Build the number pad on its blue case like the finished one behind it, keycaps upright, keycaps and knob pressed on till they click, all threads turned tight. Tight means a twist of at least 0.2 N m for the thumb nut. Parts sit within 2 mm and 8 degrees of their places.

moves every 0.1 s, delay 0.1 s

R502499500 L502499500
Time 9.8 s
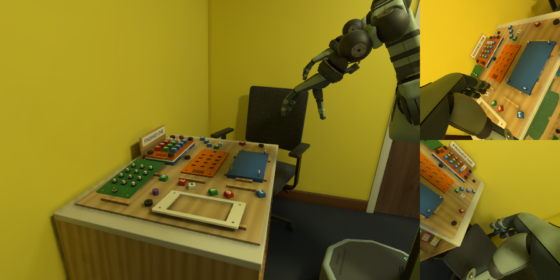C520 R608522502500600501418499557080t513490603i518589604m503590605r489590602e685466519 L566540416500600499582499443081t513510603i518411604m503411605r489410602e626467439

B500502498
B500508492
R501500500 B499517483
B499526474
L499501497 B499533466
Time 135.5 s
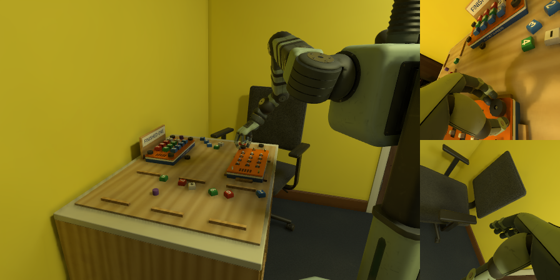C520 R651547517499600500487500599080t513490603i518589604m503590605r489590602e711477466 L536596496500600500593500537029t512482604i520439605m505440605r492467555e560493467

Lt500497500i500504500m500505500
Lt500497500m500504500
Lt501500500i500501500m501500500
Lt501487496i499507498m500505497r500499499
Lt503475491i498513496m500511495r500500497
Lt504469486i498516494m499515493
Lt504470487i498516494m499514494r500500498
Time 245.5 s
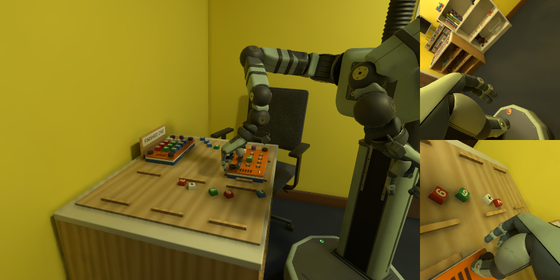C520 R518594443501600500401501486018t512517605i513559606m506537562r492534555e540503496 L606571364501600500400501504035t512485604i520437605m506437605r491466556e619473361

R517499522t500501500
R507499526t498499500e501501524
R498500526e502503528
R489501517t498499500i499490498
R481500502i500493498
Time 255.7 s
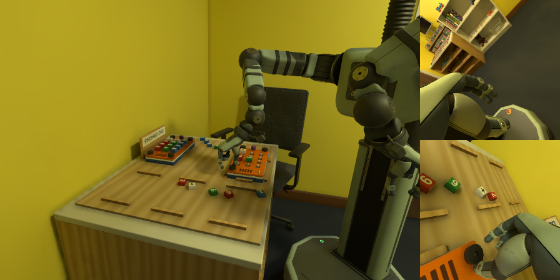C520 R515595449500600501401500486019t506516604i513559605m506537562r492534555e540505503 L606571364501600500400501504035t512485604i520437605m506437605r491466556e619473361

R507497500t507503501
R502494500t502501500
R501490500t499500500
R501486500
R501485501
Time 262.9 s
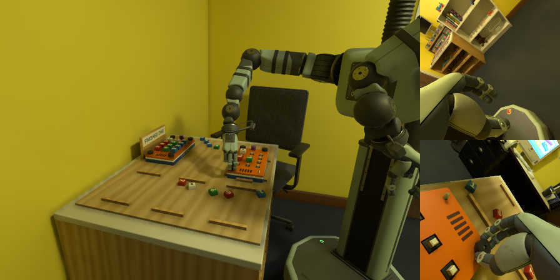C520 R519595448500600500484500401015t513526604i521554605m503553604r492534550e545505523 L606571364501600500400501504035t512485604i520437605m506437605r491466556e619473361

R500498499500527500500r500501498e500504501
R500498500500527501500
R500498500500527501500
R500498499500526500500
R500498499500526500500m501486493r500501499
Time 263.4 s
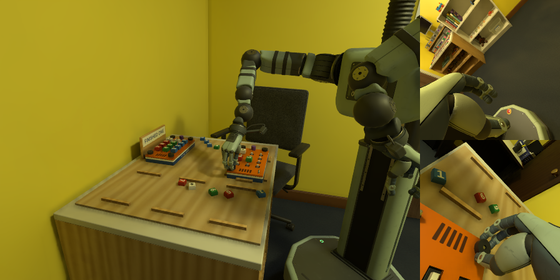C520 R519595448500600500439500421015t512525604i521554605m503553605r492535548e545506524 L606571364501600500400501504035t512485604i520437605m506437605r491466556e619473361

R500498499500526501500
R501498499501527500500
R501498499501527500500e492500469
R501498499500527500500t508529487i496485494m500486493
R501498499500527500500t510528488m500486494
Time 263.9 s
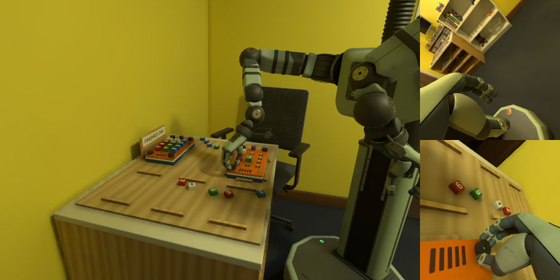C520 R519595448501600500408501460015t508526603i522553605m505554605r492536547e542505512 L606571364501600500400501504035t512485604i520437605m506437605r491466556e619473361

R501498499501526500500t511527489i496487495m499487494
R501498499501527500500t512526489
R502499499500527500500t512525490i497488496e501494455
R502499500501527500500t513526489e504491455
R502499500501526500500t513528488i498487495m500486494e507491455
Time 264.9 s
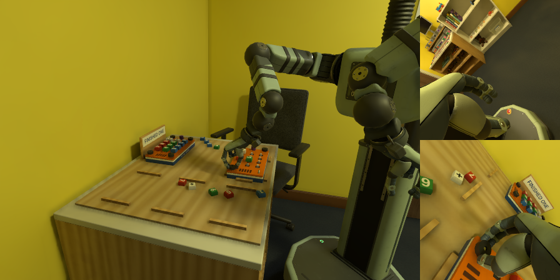C520 R518594448499600499408500540015t507526603i519553605m505554605r492536547e543501478 L606571364501600500400501504035t512485604i520437605m506437605r491466556e619473361

R502500500501509499500e504500487
R503500499500510499500t516530486
R503499499500510499500e505498486
R503500499501510499500t517529486
R503500499501510500500e505499487
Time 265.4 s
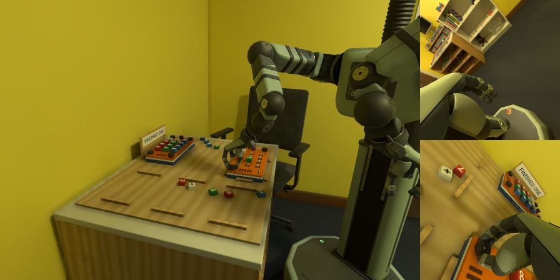C520 R518594448500600500416500554015t507526603i520553605m507555605r492536547e545499472 L606571364501600500400501504035t512485604i520437605m506437605r491466556e619473361

R503500499500510499500t518529486
R503500499500511499500e505500488
R503500499500517499500e508499482
R503500499500524499500t518530485i497484494m497483492e510501478
R501499500500498500500e499501502
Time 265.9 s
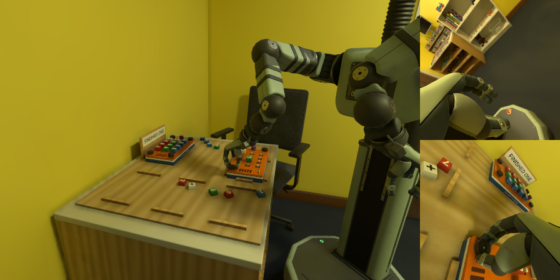C520 R518594448499600500429500571015t508526603i520554605m507554605r492536547e548499466 L606571364501600500400501504035t512485604i520437605m506437605r491466556e619473361

hold
hold
Rm500486493
hold
R501499500500500500500
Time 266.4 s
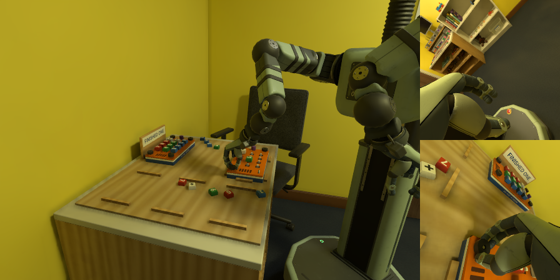C520 R519594448499600500427499569015t510526604i519554605m504553605r492536547e547499467 L606571364501600500400501504035t512485604i520437605m506437605r491466556e619473361

hold
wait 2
Rt514529486i498484494
Rt509515495i499492497m500493497
R501499499t501500500i500500501m500499500e503499494
R501500499500502499500t500499500i500501500m500501500e504498492
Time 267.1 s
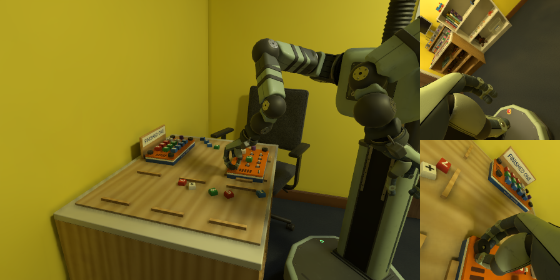C520 R519594448498600500427499568016t510525604i519555605m504553605r492536547e547498467 L606571364501600500400501504035t512485604i520437605m506437605r491466556e619473361

Re504497493
R501499500t502500500i500501500m500500499
Rt502499500i500501500m500500499e503497495
R501497501t502494500i499505500m500504500r500500501
R501495501t502493500i500506500m500506500r500499504e504494495
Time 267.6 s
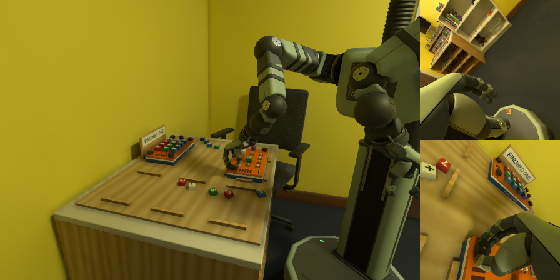C520 R518594448499600499428500569021t510523604i519557606m504556605r492536547e549496464 L606571364501600500400501504035t512485604i520437605m506437605r491466556e619473361

R501492501t502495500i500504500m501505500r500499504e505492495
R501490500t501499500i501501500m501502500r500499505e505490496
R501488501i501498500r500499505e505490497
R501488501e505490498
R501492501i500499500
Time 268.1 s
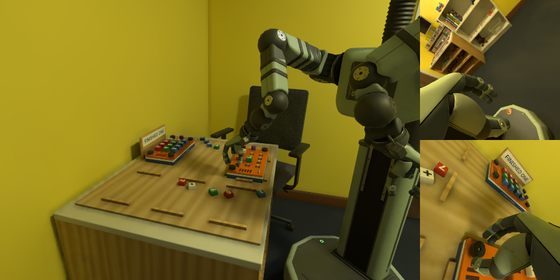C520 R518590447499600499428500569031t512518604i520562605m505561605r492534553e551490463 L606571363501600500400501504035t512485604i520437605m506437605r491466556e619473361

Rr500500501
hold
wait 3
R501500502
hold
hold
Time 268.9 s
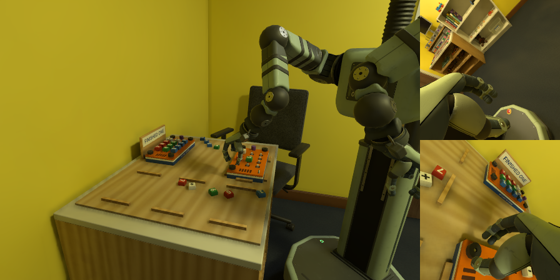C520 R519588448499600500428500569030t512518604i520560605m505561605r492534555e552489463 L606571364501600500400501504035t512485604i520437605m506437605r491466556e619473361

hold
Rt500499501i500502500m500499500
Rt500493502i499509502m499492497
Rt500484501i496519501m499480482
Rt500477499i495523498m500477466
Rt501479498i495519497m501485466
Ri496510497
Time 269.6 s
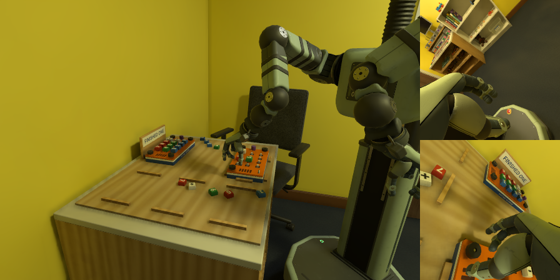C520 R519588448499600500428500569044t512503606i516579607m504541586r492534555e552489463 L606571364501600500400501504035t512485604i520437605m506437605r491466556e619473361

Ri498504499m500500490
hold
Rm500500497
R499499503t500505501i500499500
R493499514t500508501i500496501
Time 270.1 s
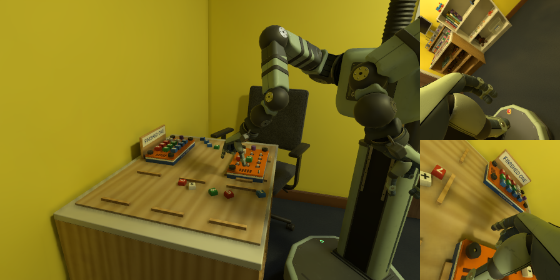C520 R519588448499600500428500569060t513490603i513589604m505537563r492534555e552489463 L606571364501600500400501504035t512485604i520437605m506437605r491466556e619473361

R486499528500499500500t500511501i500493501
R478498541t499511500i499491501
R474498550500498500500t499511500i499490501
R473498553500497500500t500511500i500489500
R472497553500497501500t500511500i500489500
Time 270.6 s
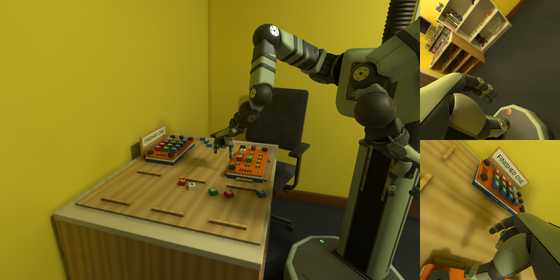C520 R509588464500600500427500568040t513505605i512578605m505536562r492534555e548486476 L606571364501600500400501504035t512485604i520437605m506437605r491466556e619473361

R472497553500497501500t500505500i500490500
R472497553501497500500t500502500i500495500
R472497554501497500500t500501500i500495500
R472498554500497500500t500502500i500496500
R472498553500497501500t500503499i500495499
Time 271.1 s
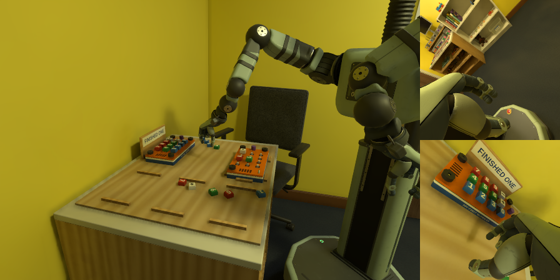C520 R494587493500600500423500564024t513514605i512565605m505536562r492534555e545484498 L606571364501600500400501504035t512485604i520437605m506437605r491466556e619473361

R472497553500497501500t501514497i502485497m500500498r500500499
R472497553500497500500t500501500i500499500m500500501r500500501
R473497553500497500500i500504501m500500501
R473498553500497500500r500500501
R473498552500497500500
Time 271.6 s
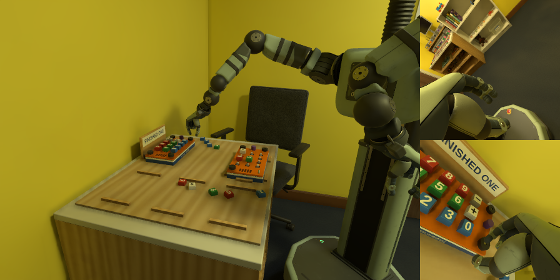C520 R478586522500600500419500559016t513519604i513559605m505536562r492534556e546488515 L606571364501600500400501504035t512485604i520437605m506437605r491466556e619473361

R474499552
R475502550500498501500
R481512539
R489521524
R496516511
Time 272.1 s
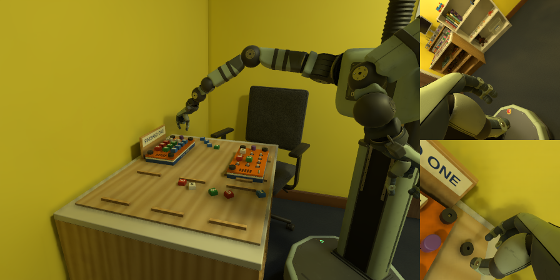C520 R463589548501600500417501555020t513517605i513562605m505536563r492534556e544504521 L606571364501600500400501504035t512485604i520437605m506437605r491466556e619473361

hold
hold
hold
hold
R501499500
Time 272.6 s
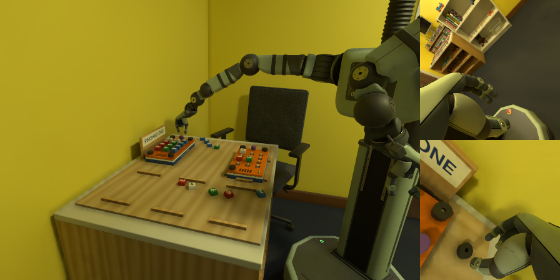C520 R462593551500600500417500555020t513517605i513562605m505536563r492534556e544510521 L606571364501600500400501504035t512485604i520437605m506437605r491466556e619473361

R501502498
R500507494
R500511493
R502513495
R502512498
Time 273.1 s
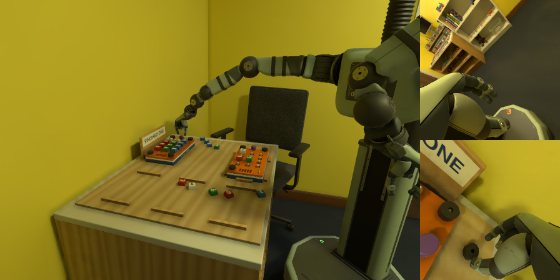C520 R461596549500600500417500555020t513517605i513562605m505536563r492534556e543513520 L606571364501600500400501504035t512485604i520437605m506437605r491466556e619473361

R502511499
R502507499
R502503499
hold
hold
